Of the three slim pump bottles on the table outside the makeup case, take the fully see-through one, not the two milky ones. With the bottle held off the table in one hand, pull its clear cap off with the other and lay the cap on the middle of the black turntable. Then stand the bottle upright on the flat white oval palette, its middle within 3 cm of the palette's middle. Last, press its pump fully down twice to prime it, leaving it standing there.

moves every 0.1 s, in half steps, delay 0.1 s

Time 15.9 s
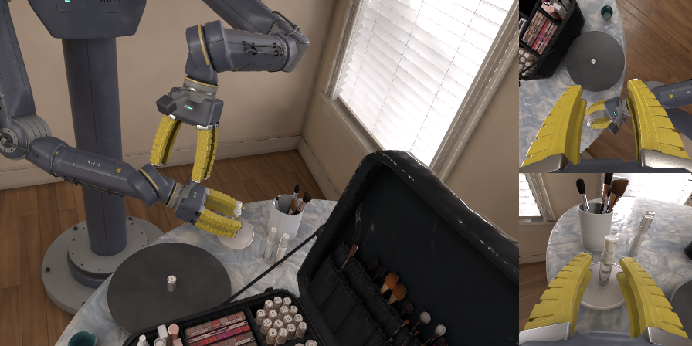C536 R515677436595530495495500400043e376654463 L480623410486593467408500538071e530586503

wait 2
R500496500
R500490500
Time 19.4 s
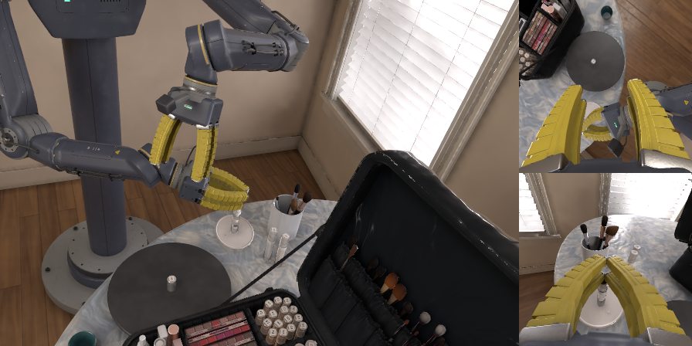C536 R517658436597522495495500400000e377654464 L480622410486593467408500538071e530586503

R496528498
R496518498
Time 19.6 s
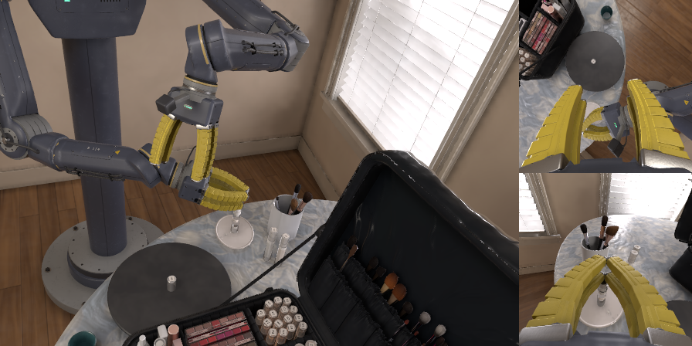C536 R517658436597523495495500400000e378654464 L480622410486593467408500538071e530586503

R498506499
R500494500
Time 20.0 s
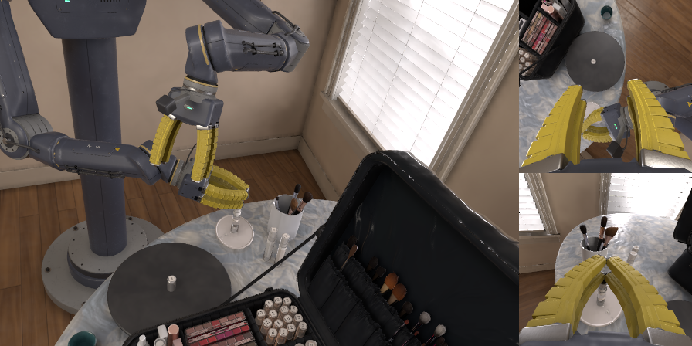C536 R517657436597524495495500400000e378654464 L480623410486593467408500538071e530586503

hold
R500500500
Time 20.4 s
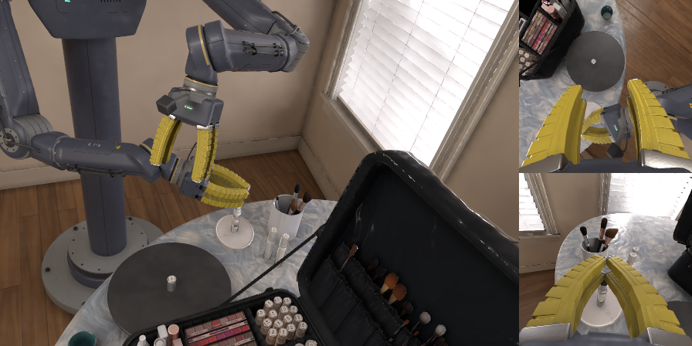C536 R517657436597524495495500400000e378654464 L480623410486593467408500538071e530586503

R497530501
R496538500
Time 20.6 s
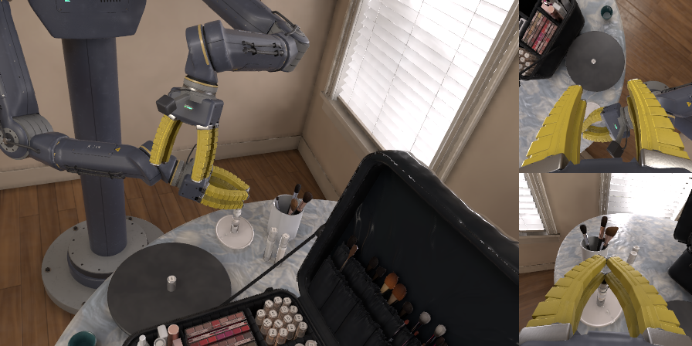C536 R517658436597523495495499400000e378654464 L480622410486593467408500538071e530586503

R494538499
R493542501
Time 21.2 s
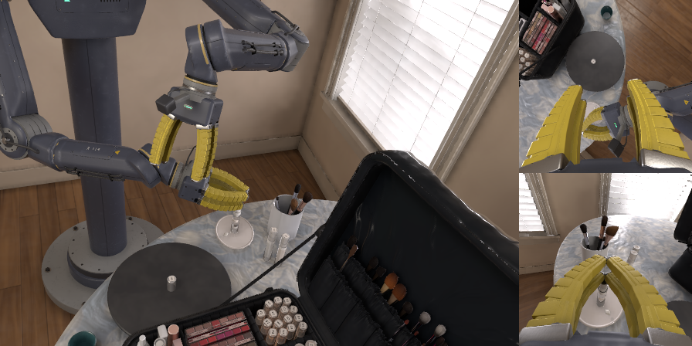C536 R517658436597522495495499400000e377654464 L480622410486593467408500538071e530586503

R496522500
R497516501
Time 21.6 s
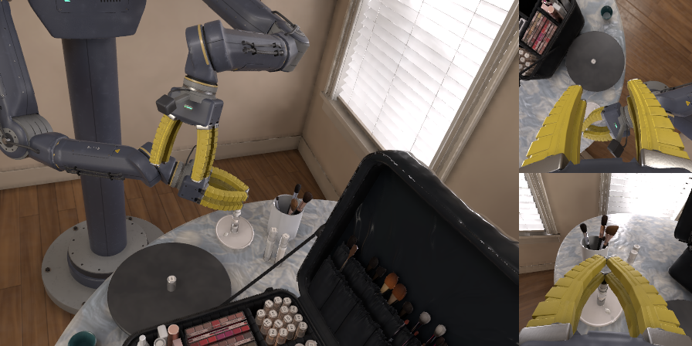C536 R517658436597523495495500400000e378654464 L480622410486593467408500538071e530586503

R496472498501500503540
R484454501500500500540
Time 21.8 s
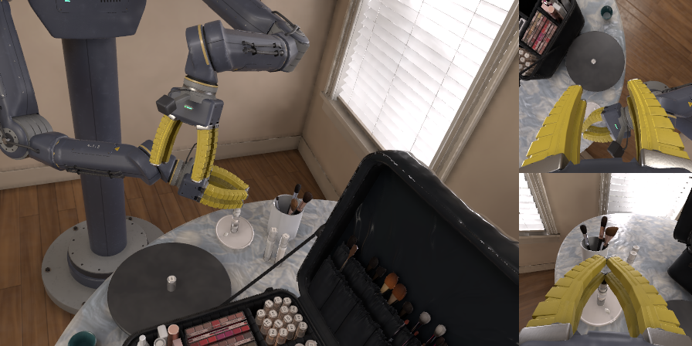C536 R516655436597525495495500400000e378654464 L480623410486593467408500538071e530586503

R465440503500500500540
R441444503500500500540
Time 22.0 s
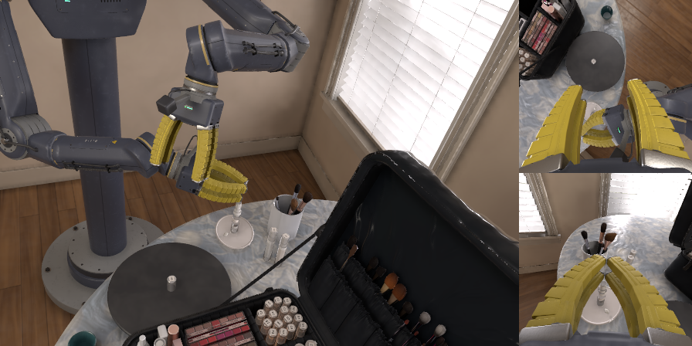C536 R513649436597525495494500400013e375655464 L480623410486593467408500538071e530586503

R425444504500500500540
R418452505500500500540
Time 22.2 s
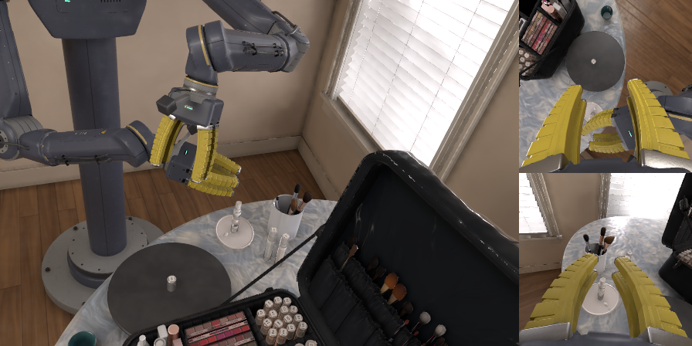C536 R505643436597525494494500400039e369656463 L480623410486593467408500538071e530586503

R422460505501498498530
R445474503501498498500
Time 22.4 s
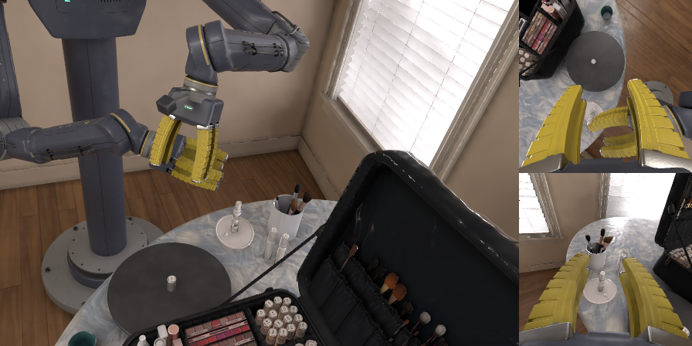C536 R496639437597525494494500400067e362657462 L480623410486593467408500538071e530586503

R471486501
R488494501
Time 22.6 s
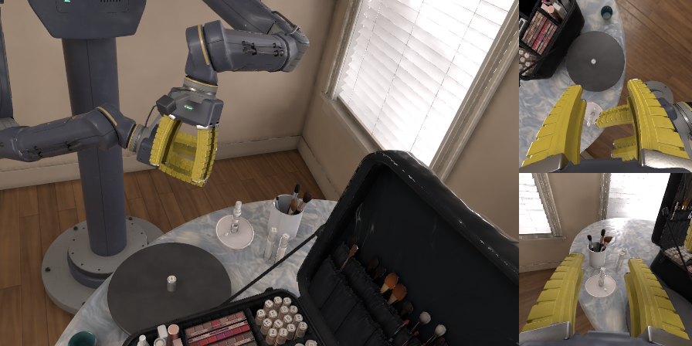C536 R493637437597524495495500400070e359657461 L480623410486593467408500538071e530586503

hold
hold
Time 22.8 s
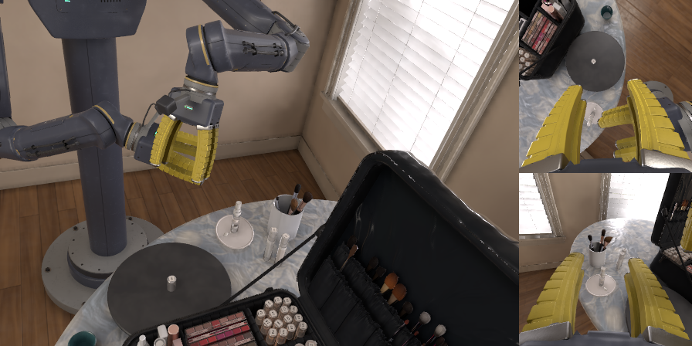C536 R492637437597524495495500400070e359657461 L480623410486593467408500538071e530586503

hold
hold
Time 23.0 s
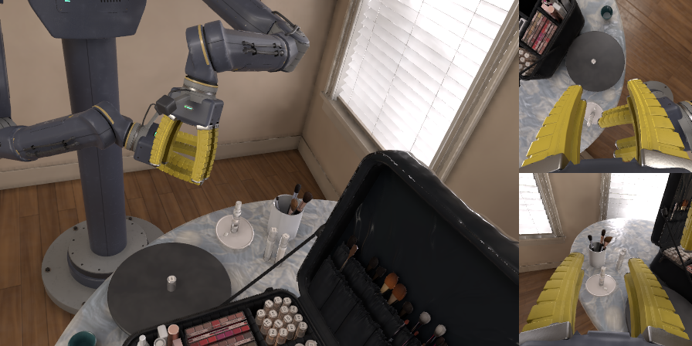C536 R492637437597524495495500400070e359657461 L480623410486593467408500538071e530586503

hold
hold
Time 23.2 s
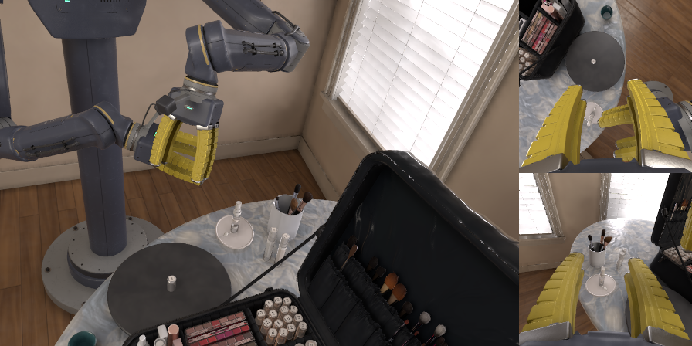C536 R492637437597524495495500400070e359657461 L480623410486593467408500538071e530586503

hold
hold
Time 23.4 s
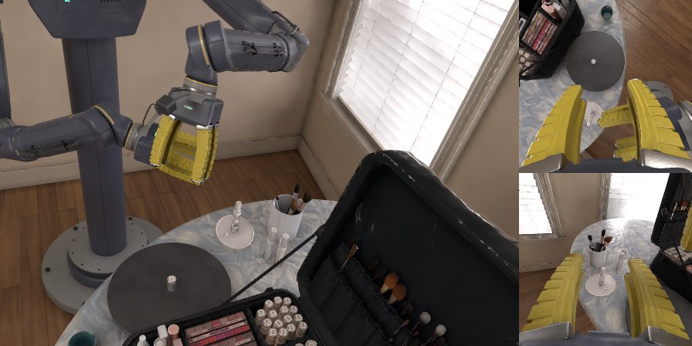C536 R492637437597524495495500400070e359657461 L480623410486593467408500538071e530586503

hold
hold
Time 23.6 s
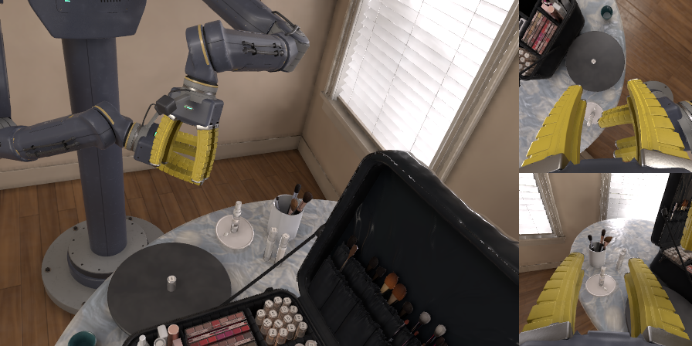C536 R492637437597524495495500400070e359657461 L480623410486593467408500538071e530586503

hold
hold
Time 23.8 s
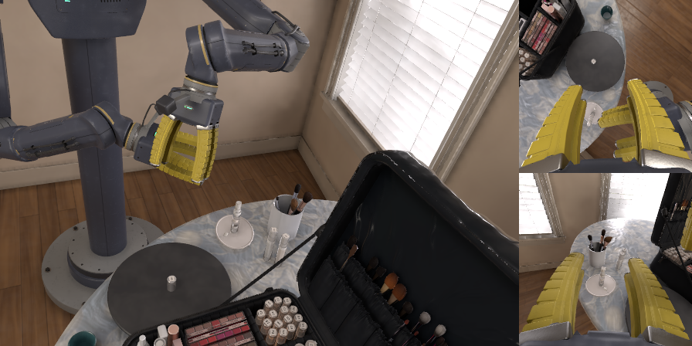C536 R492637437597524495495500400070e359657461 L480623410486593467408500538071e530586503

hold
hold
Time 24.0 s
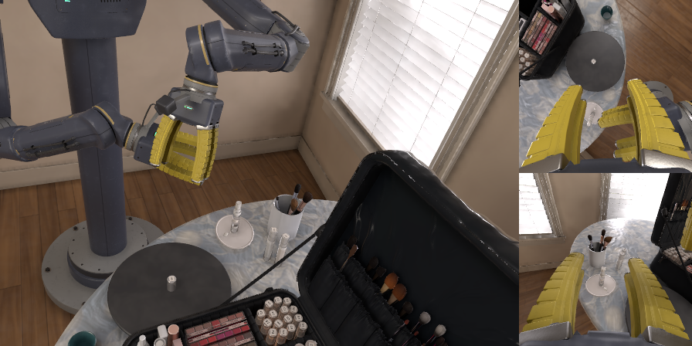C536 R492637437597524495495500400070e359657461 L480623410486593467408500538071e530586503

hold
hold
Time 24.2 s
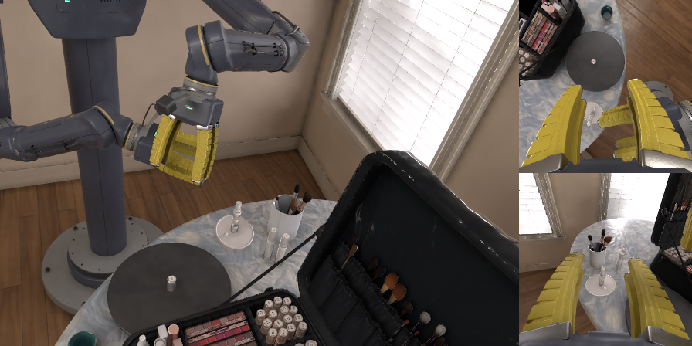C536 R492637437597524495495500400070e359657461 L480623410486593467408500538071e530586503

done
